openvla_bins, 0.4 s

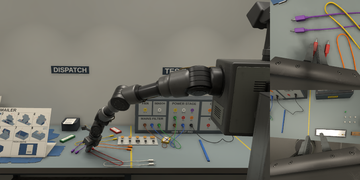R 926 30 1181, -19 80 57, 96 2 29, 30. L -299 382 1326, -39 79 47, 60 -17 78, 11. Base. Camera 683, 2 -98 -22

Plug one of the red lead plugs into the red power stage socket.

128 128 128 128 128 128 69 128 120 126 128 128 128 0 128 128 128
